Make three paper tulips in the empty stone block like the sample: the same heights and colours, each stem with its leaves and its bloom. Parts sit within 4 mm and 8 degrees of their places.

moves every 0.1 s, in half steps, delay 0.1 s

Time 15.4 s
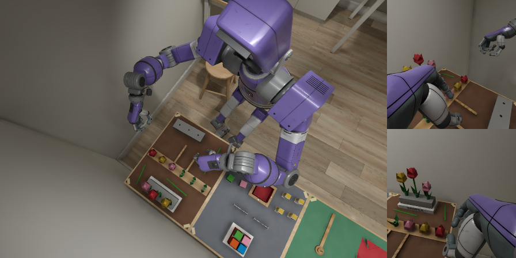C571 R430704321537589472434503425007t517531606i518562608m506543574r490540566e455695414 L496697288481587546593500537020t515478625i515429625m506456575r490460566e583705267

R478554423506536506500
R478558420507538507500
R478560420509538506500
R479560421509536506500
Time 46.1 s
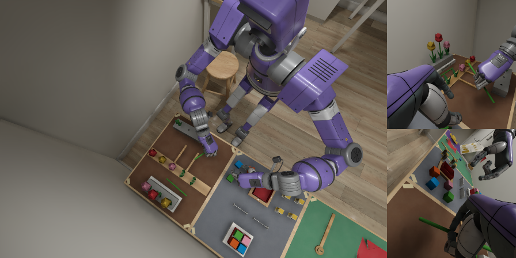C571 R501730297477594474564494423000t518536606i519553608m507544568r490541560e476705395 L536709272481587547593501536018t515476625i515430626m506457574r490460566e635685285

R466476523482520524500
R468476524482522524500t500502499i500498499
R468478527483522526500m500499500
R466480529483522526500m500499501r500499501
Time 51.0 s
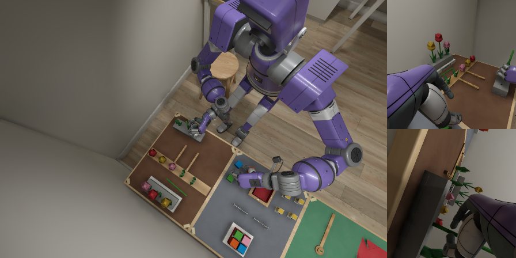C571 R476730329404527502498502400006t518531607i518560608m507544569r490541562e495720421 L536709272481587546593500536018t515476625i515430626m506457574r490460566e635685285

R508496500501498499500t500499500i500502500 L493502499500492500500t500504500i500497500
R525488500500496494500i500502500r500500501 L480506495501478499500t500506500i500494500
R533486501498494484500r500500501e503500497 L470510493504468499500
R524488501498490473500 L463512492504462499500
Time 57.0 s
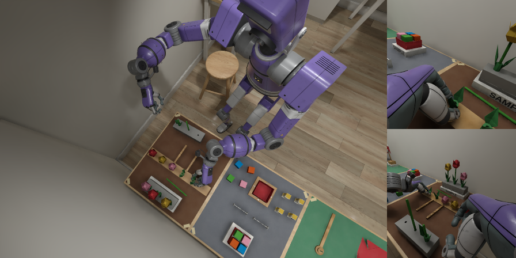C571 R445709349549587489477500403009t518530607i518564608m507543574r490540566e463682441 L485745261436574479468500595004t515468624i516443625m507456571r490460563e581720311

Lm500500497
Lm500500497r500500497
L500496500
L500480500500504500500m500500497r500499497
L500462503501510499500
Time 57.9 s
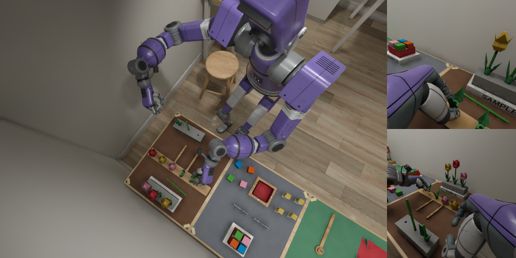C571 R445709349549587489477500403009t518530607i518564608m507543574r490540566e463682441 L485736263436575488481500598004t515468624i516443625m507456564r490459557e583719307

L494444547503538497500e517484466
L492442554503540500500e511484469
L489444560503538500500e504484473
L487442565503538500500
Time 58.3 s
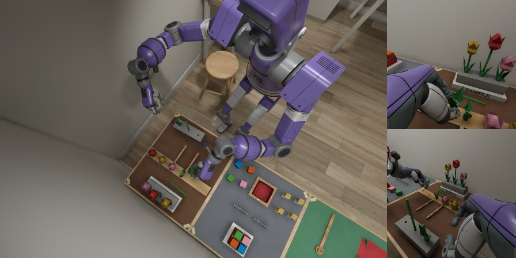C571 R445709349549587489477500403009t518530607i518564608m507543574r490540566e463682441 L484724273436577507508498600004t516467624i516442625m507455563r490458556e587716300

L485444569503538500500
L485444572503540500500
L485446575503540500500
L484448577503538500500
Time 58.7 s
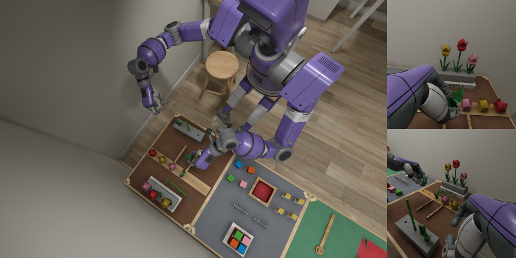C571 R445709349549587489477500403009t518530607i518564608m507543574r490540566e463682441 L481712288441576525535497594004t516467624i516442625m507455563r490458556e585712295

L484448579503540500500
L485454578501538501500e467480485
L487458577501538501500
L490462574503538503500
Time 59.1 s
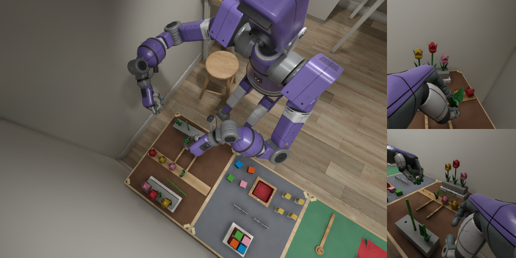C571 R445709349549587489477500403009t518530607i518564608m507543574r490540566e463682441 L479702305450576541560496580004t516467624i516442625m507455563r490458556e578709293

L492470571503540503500
L495476568500540503500
L497486558499538504500
L498500548500536506500
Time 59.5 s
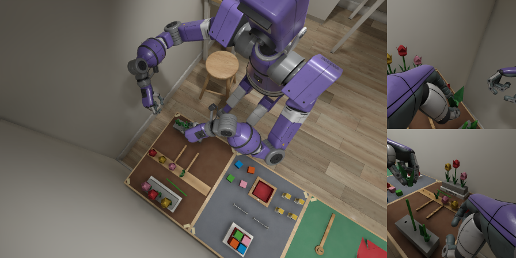C571 R445709349549587489477500403009t518530607i518564608m507543574r490540566e463682441 L478695320462575554579496561004t516467624i516442625m507455563r490458556e572706291

L499518533500534506500
L499530518499528504500
L500524506499516501500
L500510503500506500500
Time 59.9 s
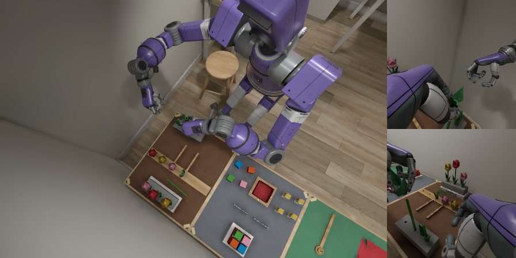C571 R445709349549587489477500403009t518530607i518564608m507543574r490540566e463682441 L478698328473574561592500540004t516467624i516442625m507455563r490458556e572706291

hold
hold
L497508497501502496500
L494516494501502493500
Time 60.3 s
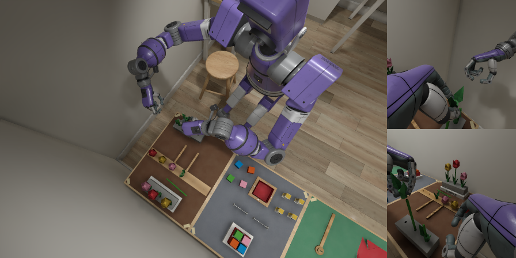C571 R445709349549587489477500403009t518530607i518564608m507543574r490540566e463682441 L478699329475574562593500537004t516467624i516442625m507455563r490458556e573706291

L496522496503502494500
L499528499
L501550501
L501572501
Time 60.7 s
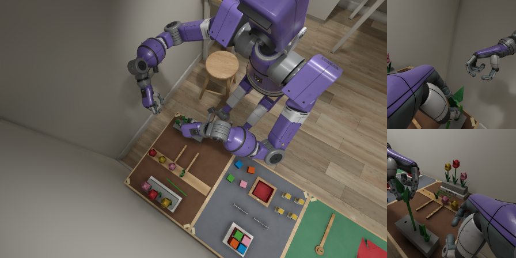C571 R445709349549587489477500403009t518530607i518564608m507543574r490540566e463682441 L477703328479574563593496536004t516467624i516442625m507455563r490458556e573707292

L501584501
L503586500
L501586501
L501582501
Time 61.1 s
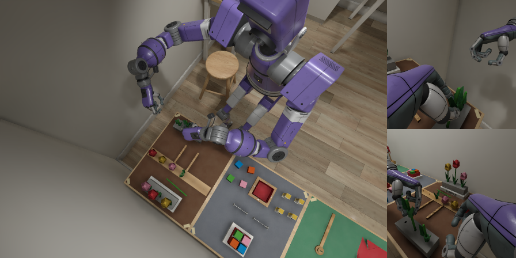C571 R445709349549587489477500403009t518530607i518564608m507543574r490540566e463682441 L477720328479574564593496536004t516467624i516442625m507455563r490458556e580712296

L501574501
L501560501
L500532500
L500512500
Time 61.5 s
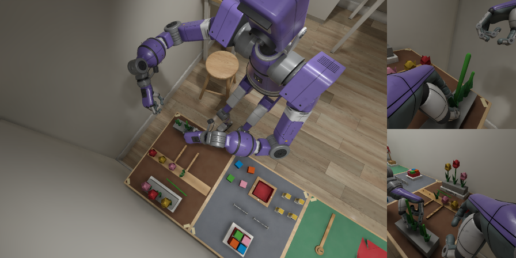C571 R445709349549587489477500403009t518530607i518564608m507543574r490540566e463682441 L478735329479574563593496536004t516468624i516442625m507455563r490458556e584715300

hold
hold
L500500500t501492498i501508498r500499500
Lt500497499i500503499r500499500
Lt500501500i500499500r500501500
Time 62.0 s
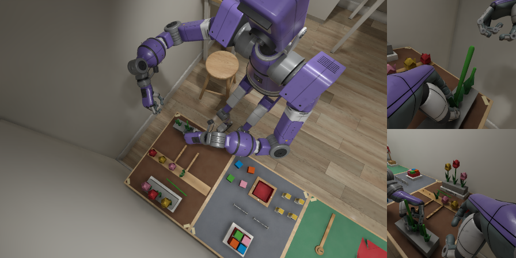C571 R445709349549587489477500403009t518530607i518564608m507543574r490540566e463682441 L478736329479574563593496536004t516468624i516442625m507455563r490458556e585716301

Lr500501500
Lt500502500i500498500
Lt500502500i500498500
Lt500506500i499494500m500500502r500500502
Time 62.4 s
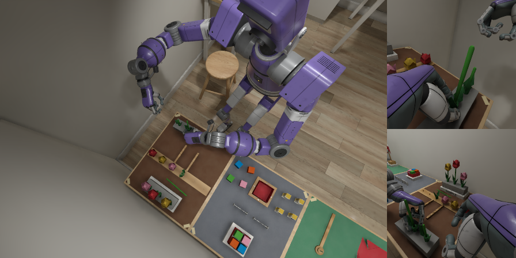C571 R445709349549587489477500403009t518530607i518564608m507543574r490540566e463682441 L478736329479574563593496536007t515470625i516440625m507455563r490458556e585716301

Lt500505500i499493500r500501505
Lm500501507r500501506
Lt500501500m500501504r500501506
L501494493t500493500i500505500m500501509r500501506
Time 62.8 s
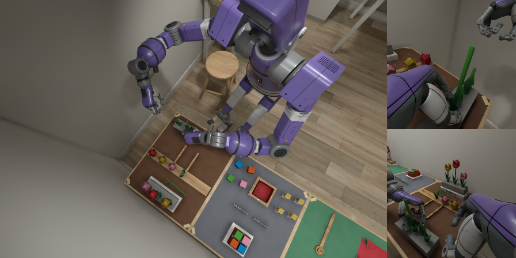C571 R445709349549587489477500403009t518530607i518564608m507543574r490540566e463682441 L478736329479574563593496536015t515475625i515433625m507455565r490459560e585716301

L508474477i500505500
L514454460496498499500i500505500
L513448449486494497500t500495500i501506500
L508452440479490496500t500495500
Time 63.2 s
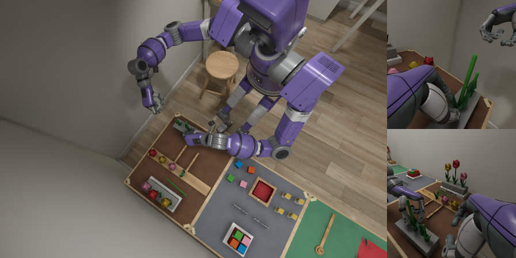C571 R445709349549587489477500403009t518530607i518564608m507543574r490540566e463682441 L479732324478575562593496537007t515469625i515437626m507457574r490460566e585714297

L502466429473486496500t500495500i501506500
L496476415470484496500t499495500i500506500
L493486407472484495500t499495500i500505500
L492492400476484493500t500495500i501506500
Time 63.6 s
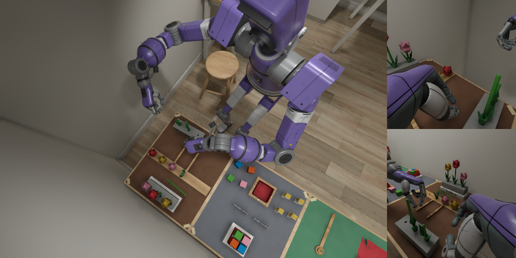C571 R445709349549587489477500403009t518530607i518564608m507543574r490540566e463682441 L480724309475585546589502545000t515463625i516443626m507457574r490460566e584709291

L489498400479482493500t500498499i500503499e488472472
L487502396479482493500t501494498i501507498m500500499r500500499
L486504400480482495500t501492497i501509497m500500497r500500497
L483506400480482495500t501494498i501506498
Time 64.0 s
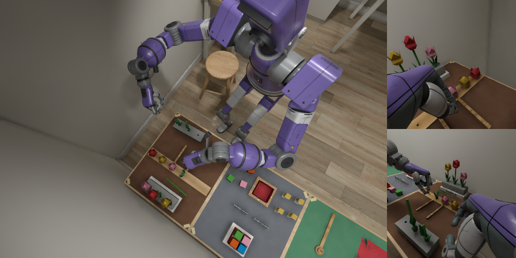C571 R445709349549587489477500403009t518530607i518564608m507543574r490540566e463682441 L477724287475593528583506555000t515460624i516448625m507456574r490460566e582703285

L477512400480480495500t501495499i501505499m500500497r500500497
L472518406480478492500m500500497r500500497
L465524413480474492500t501496499i501504499m500500497r500499498
L457534430480472492500r500499498
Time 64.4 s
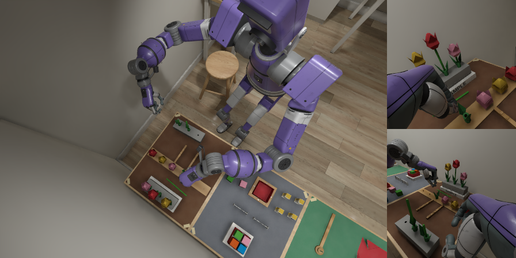C571 R445709349549587489477500403009t518530607i518564608m507543574r490540566e463682441 L473726266477597512575510565000t515459624i517448626m507456570r490460562e576700284

L450552451480468492500t500495498
L456562477483470495500
L470564493487478496500
L484556502491486497500
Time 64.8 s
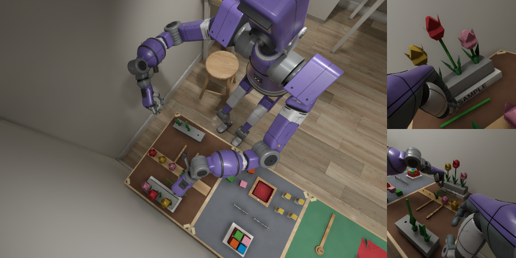C571 R445709349549587489477500403009t518530607i518564608m507543574r490540566e463682441 L464736254482598495561515578000t515459624i517448626m507456568r490459560e562699289

L494534503
Lt501496498
hold
hold
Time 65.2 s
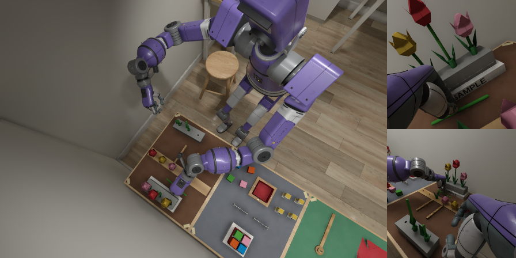C571 R445708349549587489477500403009t518530607i518564608m507543574r490540566e463682441 L462743254484598491556517581000t515459624i517448626m507456568r490459560e559701293

L501502501500498500500t500496499
L501506501
L500510503501498501500
L499512501e503500497
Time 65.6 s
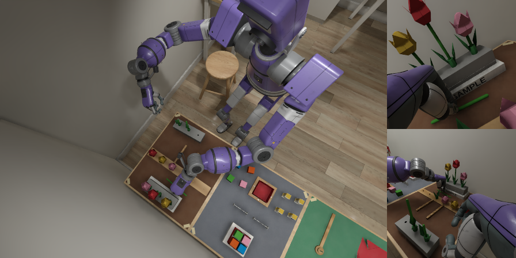C571 R445709349549587489477500403009t518530607i518564608m507543574r490540566e463682441 L463743254484598490555517581000t515460624i517449626m507456568r490459560e559701293

L500512500
L501512499
L500512500
L499510501
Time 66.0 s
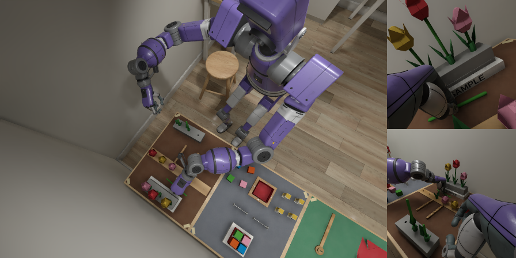C571 R445709349549587489477500403009t518530607i518564608m507543574r490540566e463682441 L463746254483598491555517582000t515460624i517449626m507456568r490459560e559701293

L500500500t501494498i501506498
Lt501493498m500499498r500499499
Lr500499498
Li501506497m500500497
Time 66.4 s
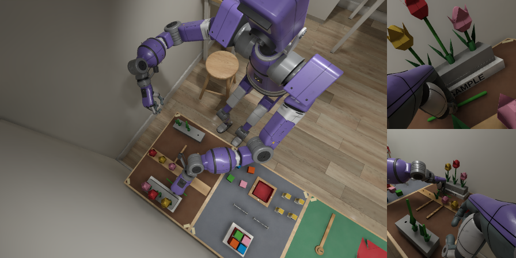C571 R445709349549587489477500403009t518530607i518564608m507543574r490540566e463682441 L463746254483598491555517582000t515458624i517449625m507456568r490459560e559701293

Lm500500498r500500498
Lt502493498i501508497
hold
L500502500
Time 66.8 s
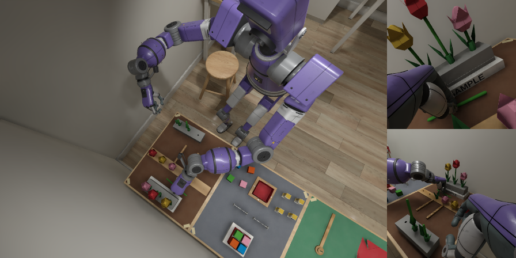C571 R445709349549587489477500403009t518530607i518564608m507543574r490540566e463682441 L463746254483598491555517582000t514458624i518448625m507456565r490458558e559701293

L500504500
L507504498r500499500
L517504494
L528504485
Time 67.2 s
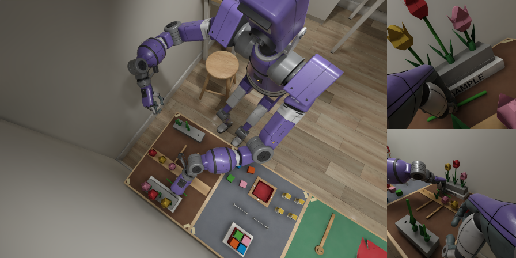C571 R445708349549587489477500403009t518530607i518564608m507543574r490540566e463682441 L463746254483598491555517582000t514458624i518448626m507456565r490458557e559701293

L536504477500500500500
L542502471
L546502470
L542504471
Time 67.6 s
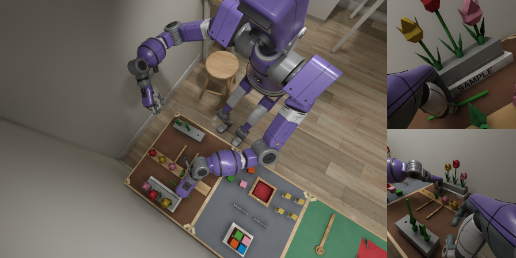C571 R445708349549587489477500403009t518530607i518564608m507543574r490540566e463682441 L469746250483598491555517582000t514458624i518448626m507456565r490457557e565703291

L531504477
L518502481
L511504483
L507504482
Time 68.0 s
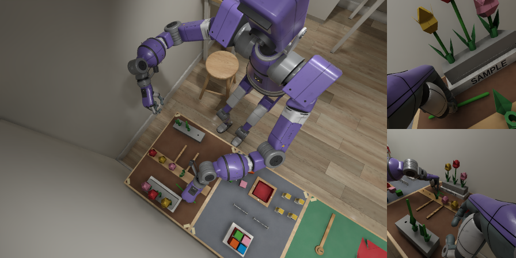C571 R445709349549587489477500403009t518530607i518564608m507543574r490540566e463682441 L476746245483598491555518582000t514458624i518449625m507456565r490457557e571703288

L507504479
L505504480
L505504486
L503504491
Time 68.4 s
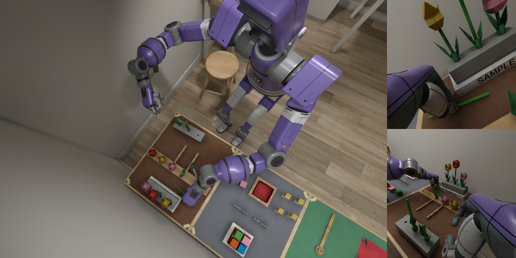C571 R445709349549587489477500403009t518530607i518564608m507543574r490540566e463682441 L477746242482598491555517582000t514458624i518449625m507456565r490457557e572702287

hold
hold
L501482499
L501464499t501496499i500504499m500500501r500501501
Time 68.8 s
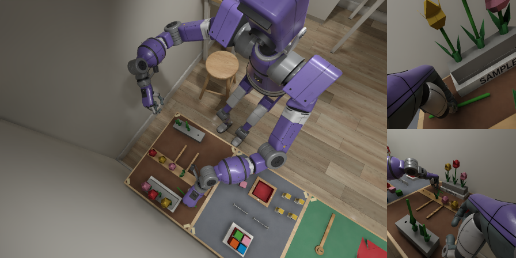C571 R445708349549587489477500403009t518530607i518564608m507543574r490540566e463682441 L477746241483598491555517582000t514458624i518449625m507456565r490457557e571702287

L501468499t502502500i499497500m500501505r500502504
Lt501508500i498492500m500500506r500501505
Lt501508500i498491499m500500506r500501506
Lt501506500i499492499m499500505r500501505
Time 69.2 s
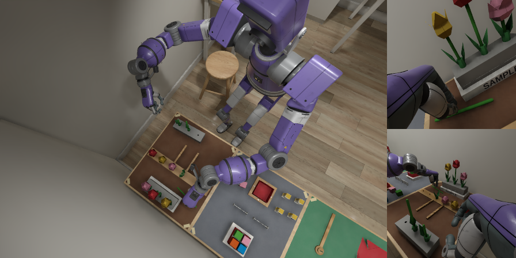C571 R445708349549587489477500403009t518530607i518564608m507543574r490540566e463682441 L477741241483598491555517582000t514461624i517447626m507456569r490459561e572701286

hold
L500494500500502500500t501502500i500497500e503492491
L501472501504506501500t500507500i499492500m500500501
L506450503509510503500t500513500i499487500
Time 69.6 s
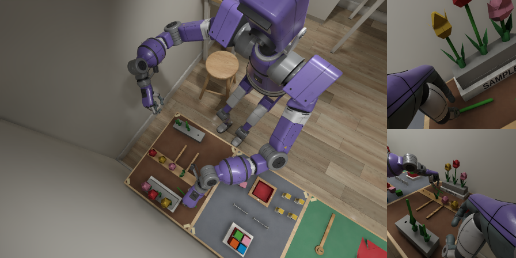C571 R445708349549587489477500403009t518530607i518564608m507543574r490540566e463682441 L477741241483598491555517581004t515467624i516440625m506456574r490460566e572700285

L514444514516520504500t500514500i499486500
L522452529521526504500
L525462549523530505500
L522470566524530507500
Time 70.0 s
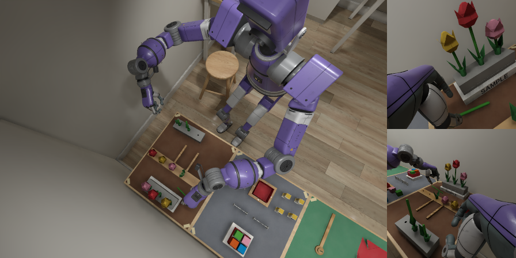C571 R445709349549587489477500403009t518530607i518564608m507543574r490540566e463682441 L480731244480598503565511575025t515481624i515425625m506456575r490460566e578697280

L515476582526530505500
L505480589524530504500
L499486599524532504500
L493488602524532504500
